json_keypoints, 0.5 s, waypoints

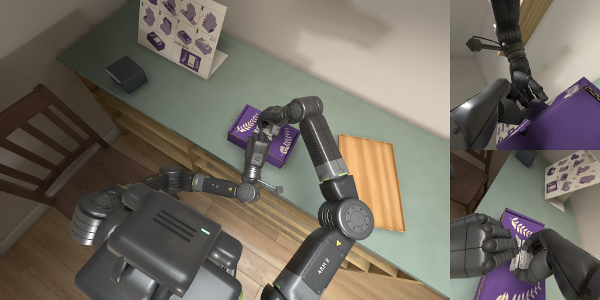R 597 -10 892, -6 -18 -98, 30 94 -19, 42, tips 15 17 125, 21 74 125, 4 75 125, -12 76 122, -27 78 110. L 566 3 899, 84 36 -41, -41 -8 -91, 0, tips 17 -39 125, 18 -50 125, 6 -46 63, -10 -43 56, -22 -42 51. Base. Camera 158 -49 1602, 37 17 -91, 53 -85 5
{"right": {"points": [603.6, 11.3, 1009.6, 587.3, -39.0, 897.5, 606.0, 19.1, 885.9], "thumb": [15.1, 17.3, 124.8], "index": [20.8, 73.6, 125.5], "middle": [3.7, 75.2, 125.2], "ring": [-12.3, 76.4, 121.5], "little": [-27.0, 78.1, 109.6]}, "left": {"points": [465.4, -40.9, 948.1, 561.5, 1.9, 889.5, 569.8, 3.4, 907.6], "thumb": [16.8, -38.6, 124.8], "index": [17.5, -49.8, 124.6], "middle": [6.1, -45.6, 62.8], "ring": [-10.2, -43.4, 55.5], "little": [-21.8, -41.5, 50.7]}, "base": [0.0, 0.0, 0.000]}

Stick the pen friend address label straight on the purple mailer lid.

{"right": {"points": [604.7, 11.1, 1000.9, 586.7, -44.1, 890.5, 607.3, 19.4, 876.4], "thumb": [15.3, 17.4, 124.8], "index": [20.8, 82.8, 126.3], "middle": [3.0, 77.7, 126.6], "ring": [-12.1, 76.2, 122.0], "little": [-27.1, 78.3, 109.6]}, "left": {"points": [465.3, -40.5, 949.0, 561.5, 2.2, 890.5, 569.8, 3.7, 908.7], "thumb": [16.7, -37.6, 124.8], "index": [17.1, -51.0, 124.7], "middle": [6.1, -44.8, 63.5], "ring": [-10.3, -43.7, 55.2], "little": [-21.4, -41.5, 50.8]}, "base": [0.1, 0.1, 0.000]}
